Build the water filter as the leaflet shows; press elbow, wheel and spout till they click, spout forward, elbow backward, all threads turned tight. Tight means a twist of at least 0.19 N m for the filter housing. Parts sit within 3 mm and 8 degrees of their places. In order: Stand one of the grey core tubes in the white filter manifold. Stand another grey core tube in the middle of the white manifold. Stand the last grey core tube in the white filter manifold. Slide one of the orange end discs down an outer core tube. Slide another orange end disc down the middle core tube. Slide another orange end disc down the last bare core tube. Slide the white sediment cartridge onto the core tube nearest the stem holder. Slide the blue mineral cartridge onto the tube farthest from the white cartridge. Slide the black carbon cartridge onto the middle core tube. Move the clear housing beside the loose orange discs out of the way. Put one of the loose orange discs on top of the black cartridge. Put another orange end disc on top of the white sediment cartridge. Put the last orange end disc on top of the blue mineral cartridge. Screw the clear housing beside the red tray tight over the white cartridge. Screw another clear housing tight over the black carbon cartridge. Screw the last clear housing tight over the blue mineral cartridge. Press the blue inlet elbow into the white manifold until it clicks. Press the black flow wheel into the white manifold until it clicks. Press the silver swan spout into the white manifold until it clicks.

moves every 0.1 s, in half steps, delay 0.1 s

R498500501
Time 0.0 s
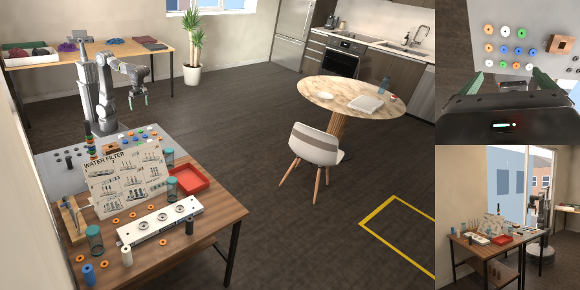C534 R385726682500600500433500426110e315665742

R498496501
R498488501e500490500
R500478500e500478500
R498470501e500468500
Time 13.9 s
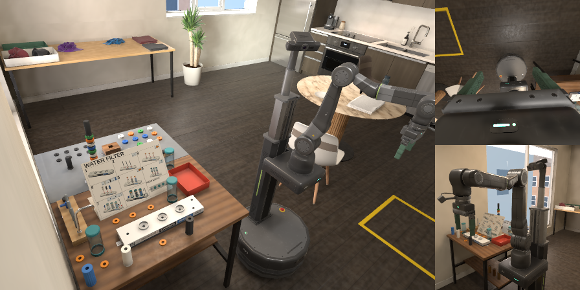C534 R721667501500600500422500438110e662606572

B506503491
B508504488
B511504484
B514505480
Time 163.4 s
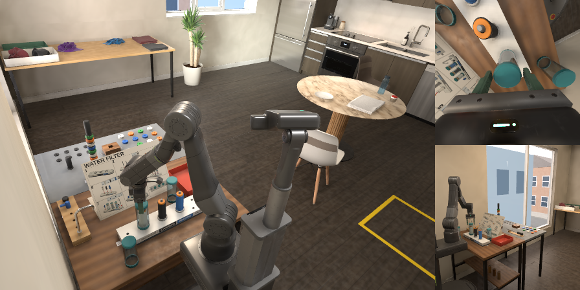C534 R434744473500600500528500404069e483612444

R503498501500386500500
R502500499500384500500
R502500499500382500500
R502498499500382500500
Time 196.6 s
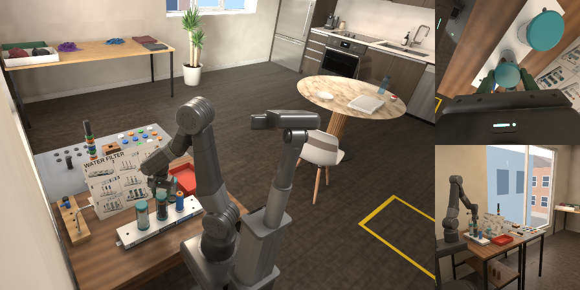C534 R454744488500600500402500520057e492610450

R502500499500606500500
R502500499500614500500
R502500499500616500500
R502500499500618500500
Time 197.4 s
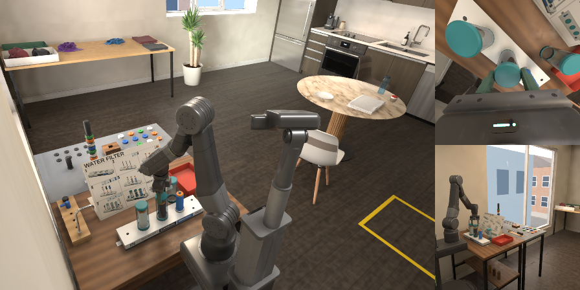C534 R454744487500600500521500598057e492610450

R502500499500616500500
R502500499500618500500
R502500499500618500500
R502500499500616500500
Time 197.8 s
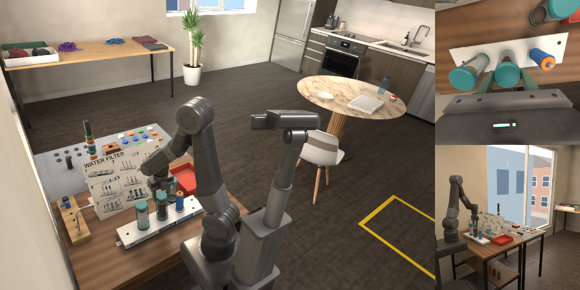C534 R454744487500600500588500547057e492610450

R502500499500616500500
R502500499500616500500
R502500499500618500500
R502500499500618500500
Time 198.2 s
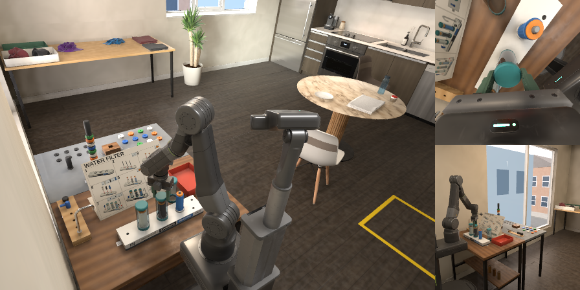C534 R454744487500600500593500463057e492610450

R502500499500616500500
R502500499500616500500
R502500499500614500512
R502500499500594500500
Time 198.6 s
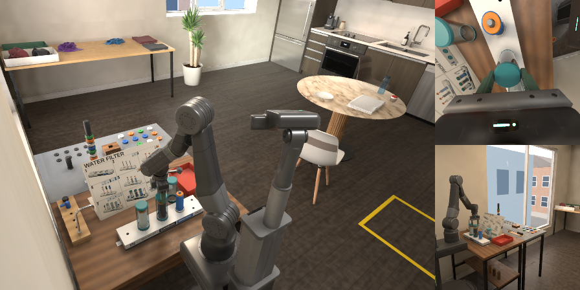C534 R454744487500600500531500405057e492610450

R502500499500566500500
R502500499500536500500
hold
hold
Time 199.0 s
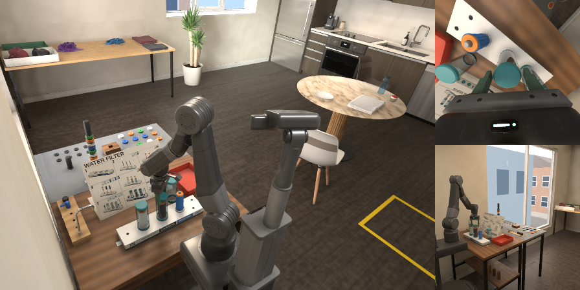C534 R454744487500600500479500402069e492610450

hold
hold
hold
R502498499500476500500
R502498499500448500500
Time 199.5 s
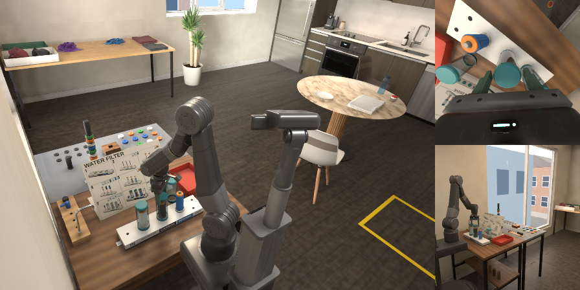C534 R454744487500600500481500402069e492610450

R500498500500418500500
R500500500500396500500
R502500499500386500500
R503500501500384500500
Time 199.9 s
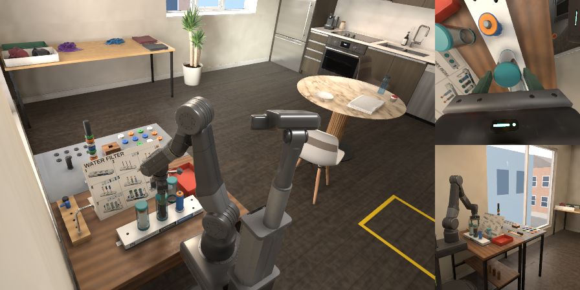C534 R454744487500600500545500411069e492610450

R503498501500382500500
R500500500500382500500
R502500499500384500500
R502500499499384498500
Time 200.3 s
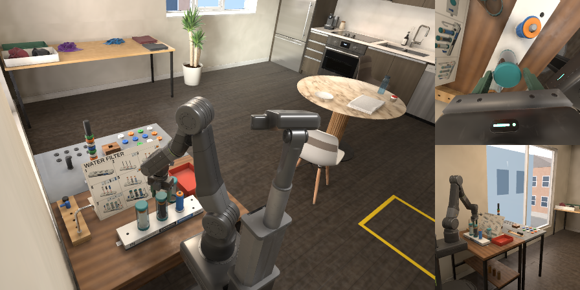C534 R454744487500600500597500477069e492610450

R502498499499384498500
R500498500500384500500
R500500500500384500500
R502500499500382500500
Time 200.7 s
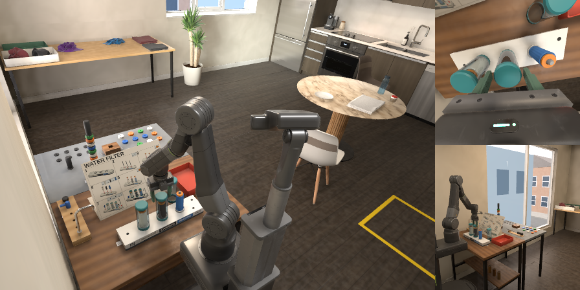C534 R454744487500600500580500559069e492610450

R502500499500382500500
R503498501500384500500
R501498502500384500500
R500500500500384500500
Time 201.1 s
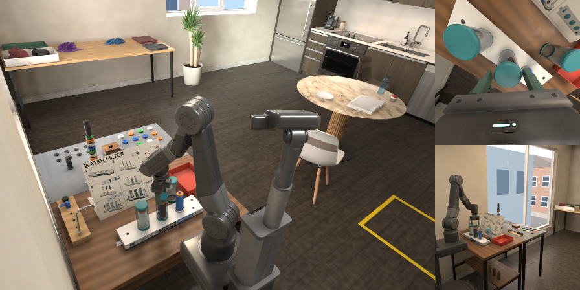C534 R454744487500600500506500600069e492610450

R502500499500384500500
R502500499500382500500
R502498499500382500500
R502500499500388500478
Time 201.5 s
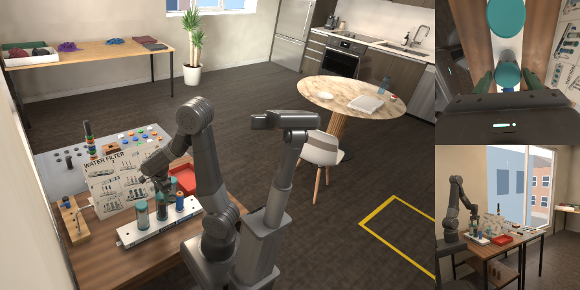C534 R454744487500600500427500568069e492610450

R500500500500408500500
R500500500500438500500
R502498499500488500500
R502498499500538500500
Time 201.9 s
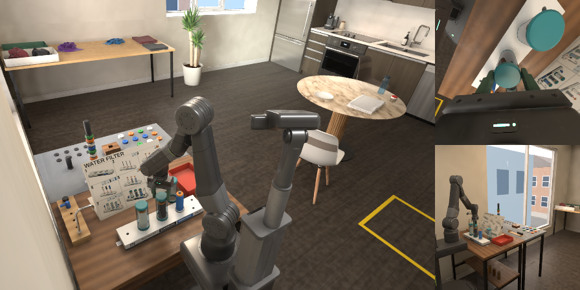C534 R454744487500600500402500518057e492610450

R502498499500580500500
R502498499500604500500
R502498499500614500500
R502498499500616500500
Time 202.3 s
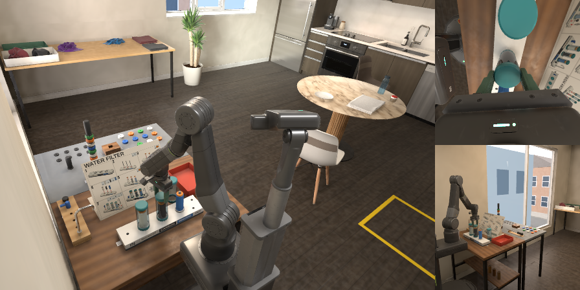C534 R454744487500600500430500572057e492610450

R502498499500618500500
R502498499500618500500
R502498499500616500500
R502498499500616500500
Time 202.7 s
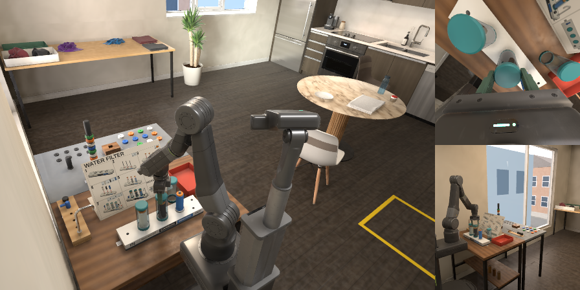C534 R454745487500600500510500599057e492610450

R502498499500618500500
R502498499500618500500
R502498499500616500500
R502498499500616500500
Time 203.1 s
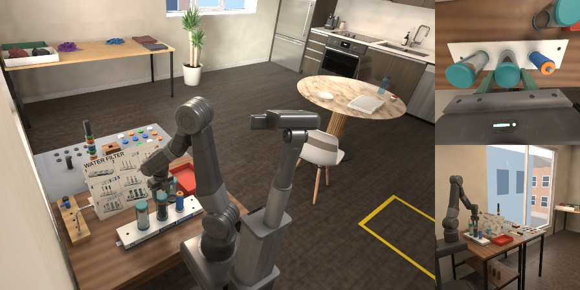C534 R454745488500600500583500556057e492610450

R502498499500616500500
R502498499500616500500
R502498499500618500500
R502498499500618500500
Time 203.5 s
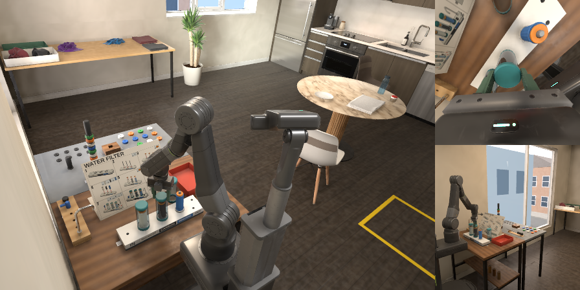C534 R454745488500600500596500473057e491610450

R502498499500616500500
R502498499500616500500
R502498499500618500500
R502498499500614500512
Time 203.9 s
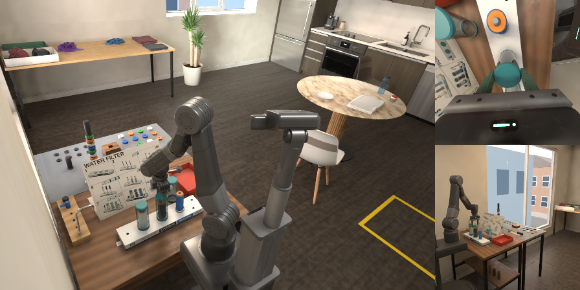C534 R454745488500600500541500409057e491610450

R502498499500592500500
R502498499500562500500
R502498499500512500500
R500498500500462500500
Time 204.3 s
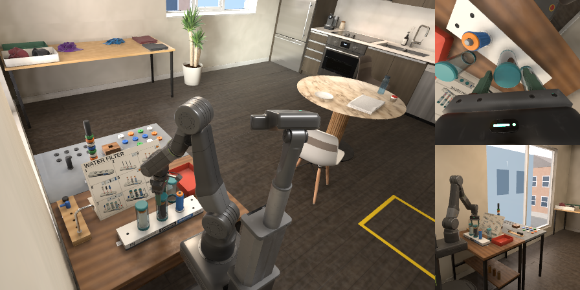C534 R454745487500600500484500401069e491610450

R500500500500420500500
R502500499500394500500
R502500499500382500500
R502498499500380500500
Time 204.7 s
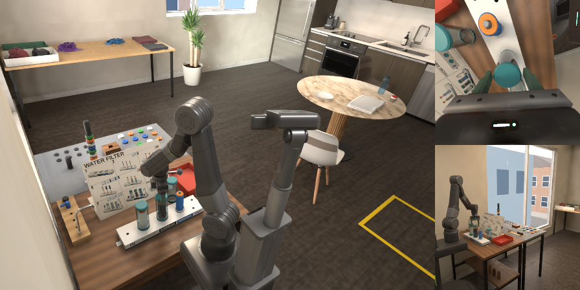C534 R454745487500600500546500411069e491610450

R502500499500382500500
R502500499500382500500
R500500500499382498500
R501498502499382498500
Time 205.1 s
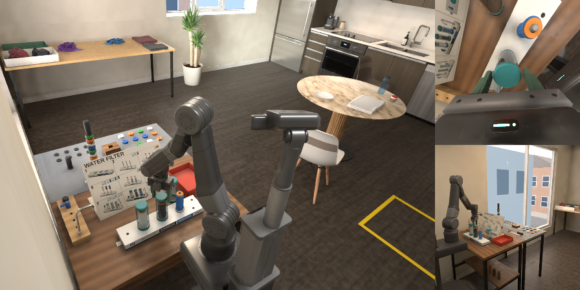C534 R454745487500600500598500479069e491610450

R503498501500382500500
R502498499500382500500
R502500499500382500500
R500500500500382500500
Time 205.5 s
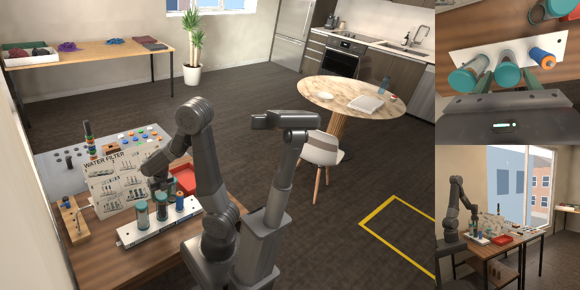C534 R454745487500600500578500562069e491610450

R502500499500382500500
R502500499500380500500
R502498499500380500500
R500498500500382500500
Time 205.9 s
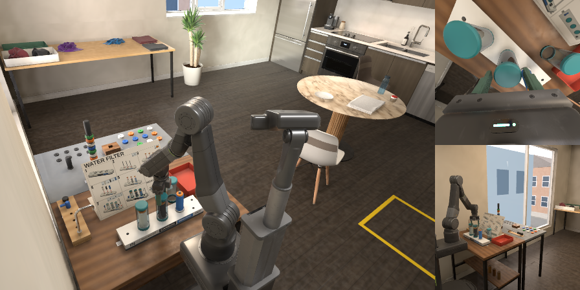C534 R454745487500600500501500600069e491610450

R500500500500382500500
R502500499500382500500
R503500501500382500500
R503498501500382500500
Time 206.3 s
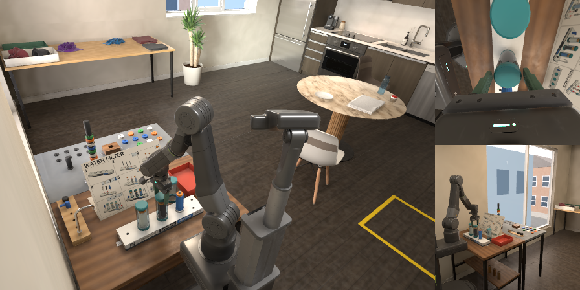C534 R454745487500600500423500564069e491610450

R500498500500382500500
R500498500500382500500
R502500499500380500500
R502500499500384500478
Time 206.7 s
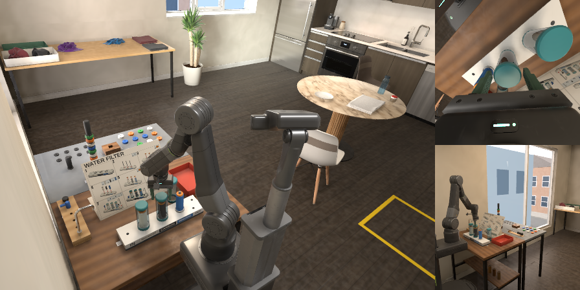C534 R454745488500600500402500481069e491610450

R502500499500406500500
R500500500500434500500
R500500500500464500500
hold
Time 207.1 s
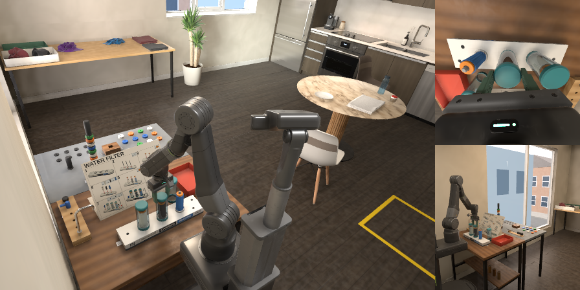C534 R454745487501600500431500427057e491610450

hold
hold
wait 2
R500500500501522502500
R500500500501548502500
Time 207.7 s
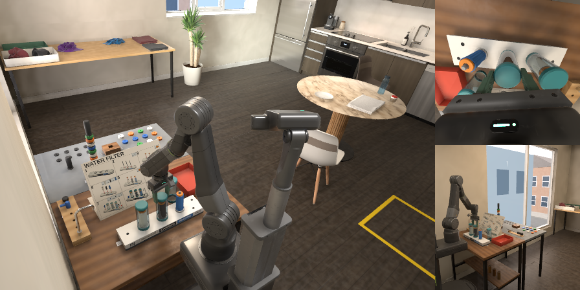C534 R454745487501600500432500427057e491610450

R500500500500574500500
R500500500500590500500
R500500500500576500500
R502500499500552500500
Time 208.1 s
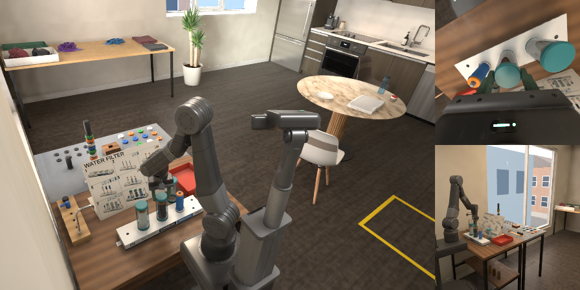C534 R454745487500600500403500474057e491610450

R502500499500538500500
R502500499500534500500
R502500499500534500500
R502500499500540500500
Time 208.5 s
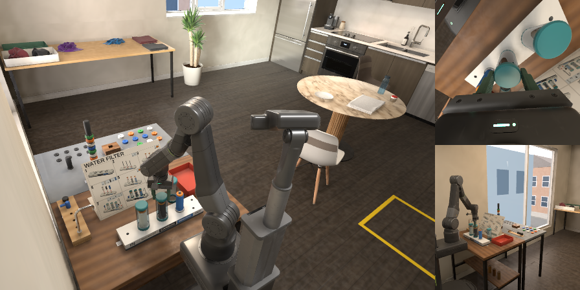C534 R454745487500600500400500503057e491610450

R502500499500566500500
R502500499500592500500
R502500499500604500500
R503500501502606499500
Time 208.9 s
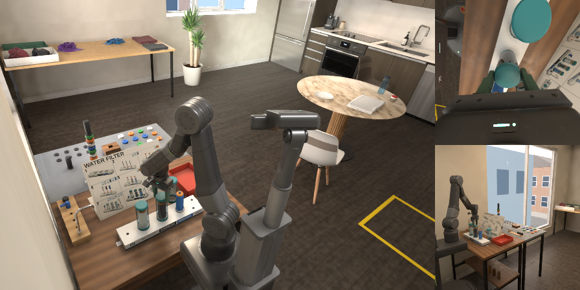C534 R454745487500600500417500555057e491610450

R503500501502606499500
R502500499502606499500
R502500499502608499500
R502500499502608499500
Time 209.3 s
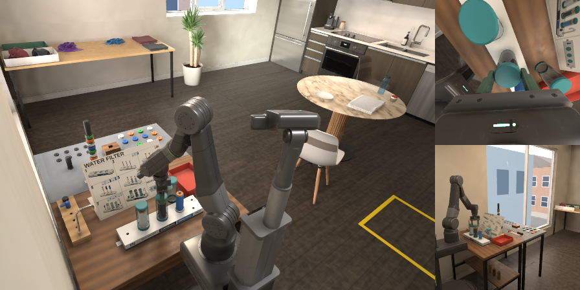C534 R454745487500600500481500598057e491610450

R502500499502606499500
R502500499502606499500
R502500499502608499500
R502500499502604499500
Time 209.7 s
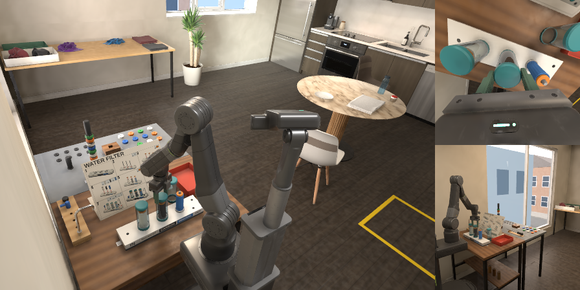C534 R454745488500600500557500582057e491610450

R502500499502584499500
R502500499502562499500
R502500499502552499500
R502498499502552499500
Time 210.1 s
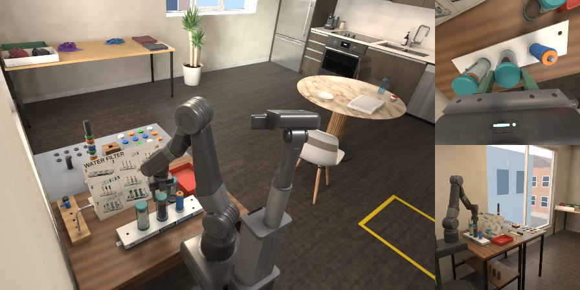C534 R454745488500600500593500537057e491610450

R502498499500552500500
R502498499500548500500
R502498499499538498500
R502500499500500500500
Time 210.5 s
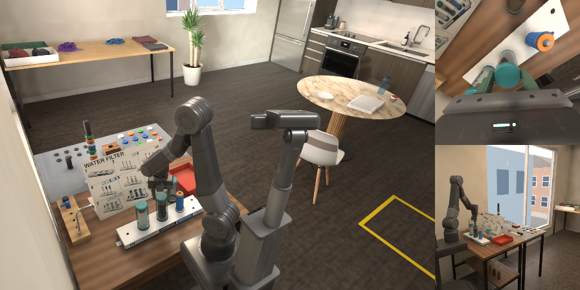C534 R454745488500600500600500503057e491610450

hold
hold
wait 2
R502500499500502500500
R502500499500530500500
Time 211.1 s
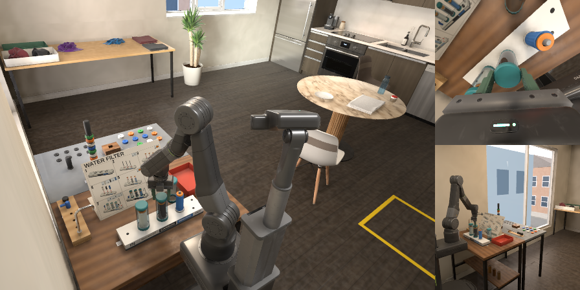C534 R454745488500600500600500505057e491610450

R502500499500558500500
R502498499500546500500
hold
R501500502500512500500
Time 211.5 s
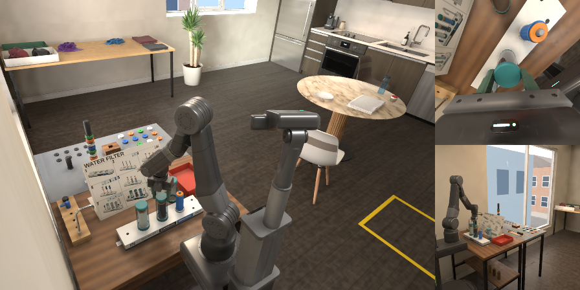C534 R454745487500600500598500481057e491610450

hold
hold
R503500501500508500515
hold
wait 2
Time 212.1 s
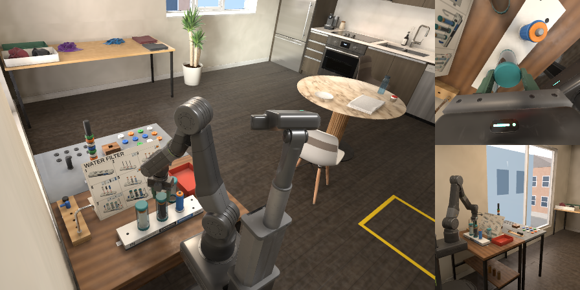C534 R454745487500600500598500480057e491610450

hold
R500498500
R500496500
R502482499
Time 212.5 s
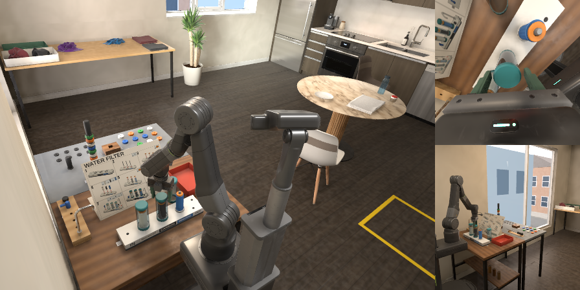C534 R454745488500600500597500477072e491610451

R502466499
R502450499
R502444508500496500504
R508456547500470500500
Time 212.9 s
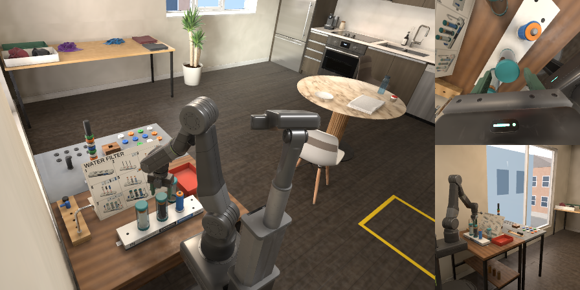C534 R454739488500600500597500477072e497608447

R516476593500442500507
R519494616500430500500
R518504619500428500500
R519514616502428499500
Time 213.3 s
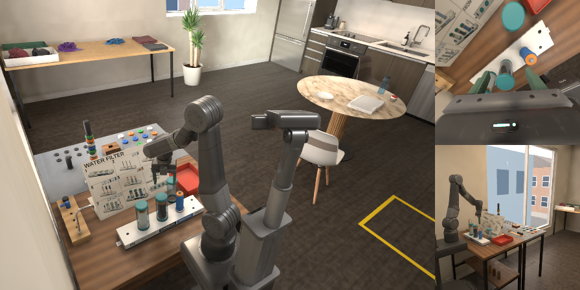C534 R457733504499600500599501512079e498609453

R519524609502432499503
R515540582502448499500
R510550551502468499500
R505544522502484499500
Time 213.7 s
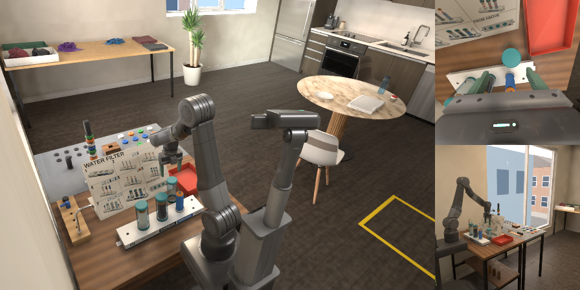C534 R460738526500600499583501556082e492614468

R503530505
R502516499
hold
hold
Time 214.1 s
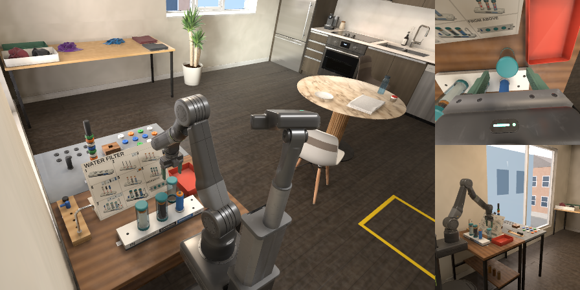C534 R461745529500600500579500562082e488618473

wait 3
R501500497
hold
hold
R499498498
hold
hold
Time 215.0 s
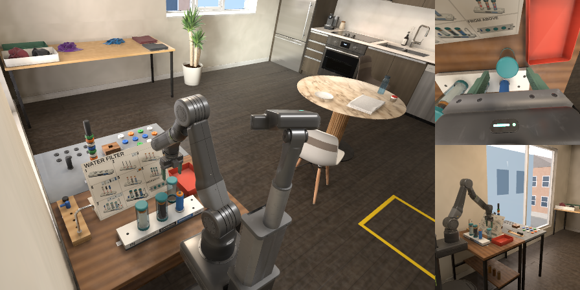C534 R460745529500600500579500561082e488618473

R504510498
R503522496500500500494
R503536496
R502542499500500500491
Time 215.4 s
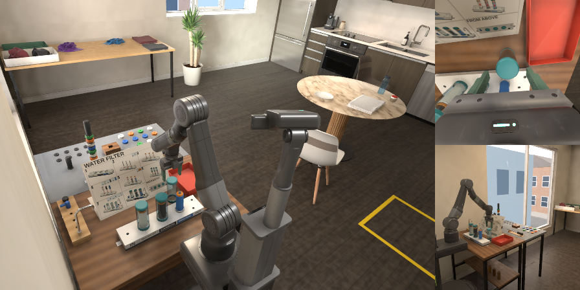C534 R461748529500600500579500561082e487619475

R502536499
R502522499
R501508497
hold
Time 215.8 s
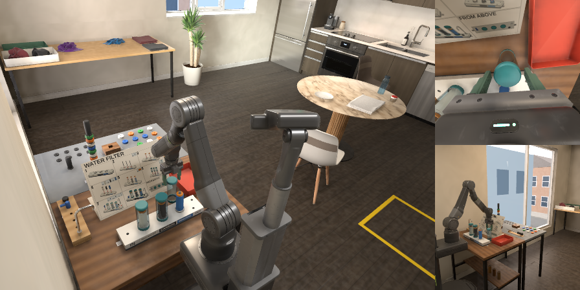C534 R461755529500600500579500561073e483622479

hold
R502500499500500500472
hold
hold
